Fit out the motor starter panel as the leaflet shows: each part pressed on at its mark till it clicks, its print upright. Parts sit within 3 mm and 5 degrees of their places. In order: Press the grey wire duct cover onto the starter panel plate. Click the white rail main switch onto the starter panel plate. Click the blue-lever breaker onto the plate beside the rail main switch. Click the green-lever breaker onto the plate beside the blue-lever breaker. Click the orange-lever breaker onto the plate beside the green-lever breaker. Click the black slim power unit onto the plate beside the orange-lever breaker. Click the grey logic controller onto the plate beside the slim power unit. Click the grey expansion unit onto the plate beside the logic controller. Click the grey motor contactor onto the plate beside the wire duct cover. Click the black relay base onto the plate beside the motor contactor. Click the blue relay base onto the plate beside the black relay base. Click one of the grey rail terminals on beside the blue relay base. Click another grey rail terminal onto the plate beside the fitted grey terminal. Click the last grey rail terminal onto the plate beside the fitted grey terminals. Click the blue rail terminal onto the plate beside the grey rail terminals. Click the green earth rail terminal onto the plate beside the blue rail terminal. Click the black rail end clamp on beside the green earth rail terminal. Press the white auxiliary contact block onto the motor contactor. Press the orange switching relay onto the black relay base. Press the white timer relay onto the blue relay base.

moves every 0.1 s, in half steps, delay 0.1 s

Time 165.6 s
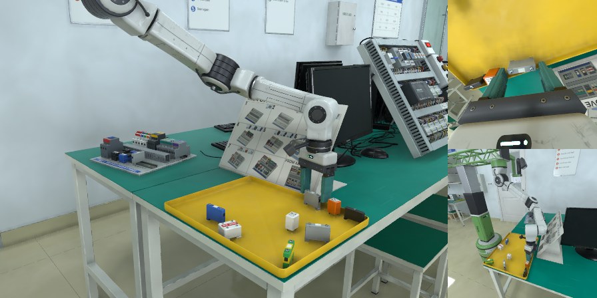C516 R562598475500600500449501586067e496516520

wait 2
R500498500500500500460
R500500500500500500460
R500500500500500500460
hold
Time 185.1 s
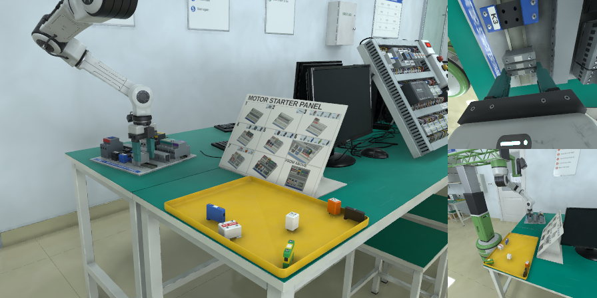C516 R425596562499600500560500580053e364487541

R501512498
R501504498
R501498498
R501494498
R501492498
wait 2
R501496498500500500510
R501498498
hold
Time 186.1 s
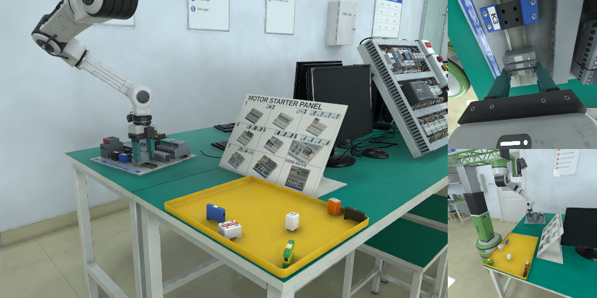C516 R425596562500600500560500580053e363487541

hold
hold
hold
hold
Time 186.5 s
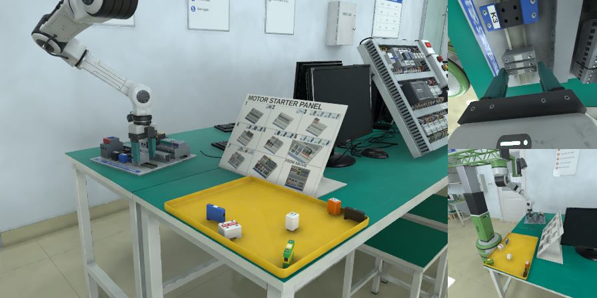C516 R425596562499600500560500580063e364486541

hold
R500478500
R503454497500498500504
R509432487500494500500
R519424469500488500500
